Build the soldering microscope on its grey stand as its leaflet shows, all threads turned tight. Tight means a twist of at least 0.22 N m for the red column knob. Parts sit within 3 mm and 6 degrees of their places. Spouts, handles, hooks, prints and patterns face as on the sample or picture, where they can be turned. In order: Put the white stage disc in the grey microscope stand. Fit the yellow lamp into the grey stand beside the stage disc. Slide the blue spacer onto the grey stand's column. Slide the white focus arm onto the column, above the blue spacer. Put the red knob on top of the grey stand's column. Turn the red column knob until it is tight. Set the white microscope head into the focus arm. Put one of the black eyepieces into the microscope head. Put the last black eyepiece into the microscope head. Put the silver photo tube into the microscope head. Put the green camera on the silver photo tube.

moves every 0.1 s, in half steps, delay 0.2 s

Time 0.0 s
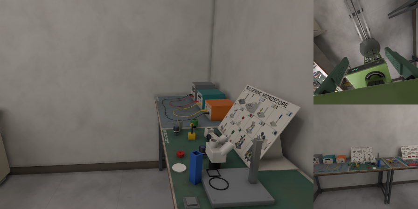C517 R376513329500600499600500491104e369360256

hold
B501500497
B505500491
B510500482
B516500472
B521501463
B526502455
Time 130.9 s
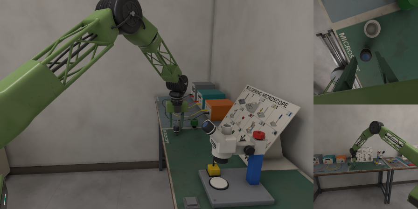C517 R528617507500600500600500503049e470480439

hold
hold
hold
R500500500500500500470
hold
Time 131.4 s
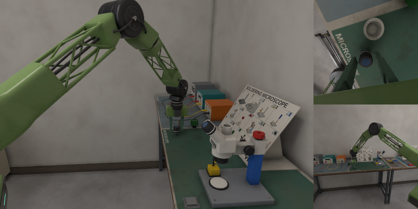C517 R528621507500600500600500503049e471483440

hold
hold
hold
hold
hold
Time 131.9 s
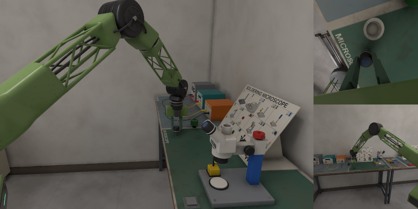C517 R528621507500600500600500503032e471483440

hold
R500478496
R499454488501500498500
R500436462501500494500
R502432435501500489500
R504434416499500482500
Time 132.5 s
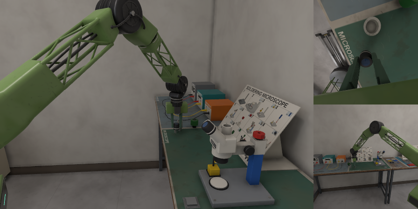C517 R528615505501600501600499503031e470479438

R504440407499500478500
R506448401500498476500
R507448400500498476500
R506446401498500475500
R505448403498500475500
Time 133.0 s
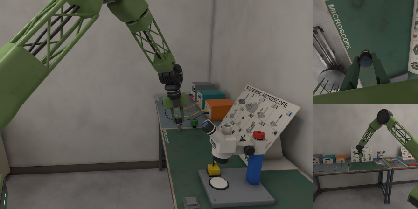C517 R529598481520598502598480504031e462457422

R505450408500500476500
R505454414501500478500
R504456420500500480500
R504458425500500480500
R503460427498500479500
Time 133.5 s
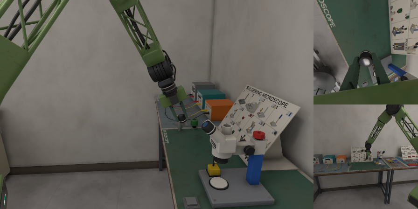C517 R530585456541591503591459504031e452440404

R503460427498500479500
R505460427499502482500
R504460425499502482500
R503458422500500480500
R505454418501500478500
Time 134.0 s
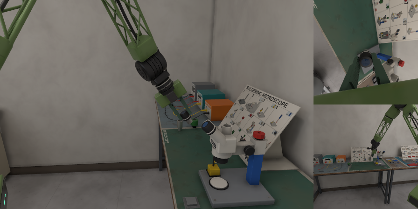C517 R531574435556583502582444503031e445429390

R505452412500500480500
R505452408499500482500
R510466416499500488500
R517486435
R520502465
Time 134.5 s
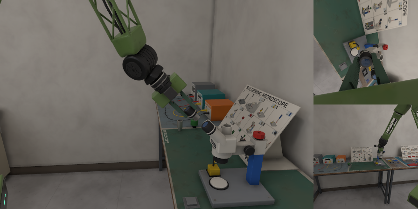C517 R532561412570571503571430503031e437420374

R515508487
R507506499
R503502499501500498500
R500500500
hold
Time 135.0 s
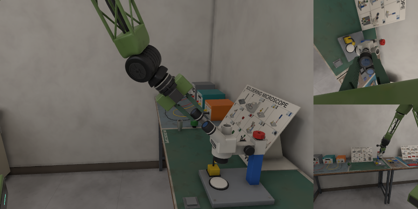C517 R536562405571571503571429503031e439420369

hold
R502500501
R506504501
R508508502
R506508501
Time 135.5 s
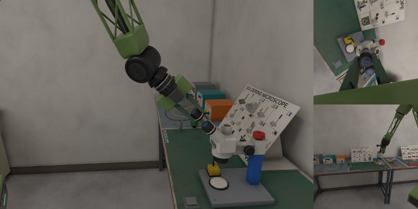C517 R536562405571570503570429503031e439420369

R506508501
R509508500
R509508500
R506506501
R506506501
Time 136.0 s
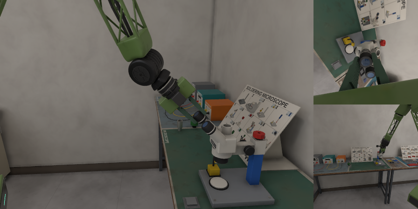C517 R539564405571570503570429503031e442421370

R509508500
R509508500
R506506501
R506506501
R506506501
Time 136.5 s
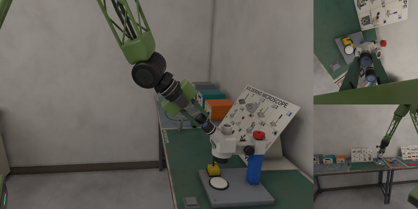C517 R541566405571570503570429503031e445423372

R504504500
hold
hold
R500502500500500500511
R500500500
hold
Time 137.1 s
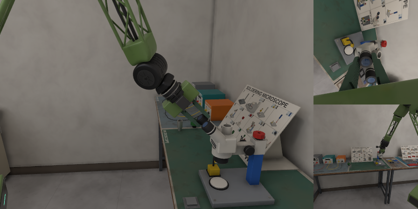C517 R541567405571570503570429503031e446423372

hold
hold
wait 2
R487486500500500500506
R473474501
R464468512
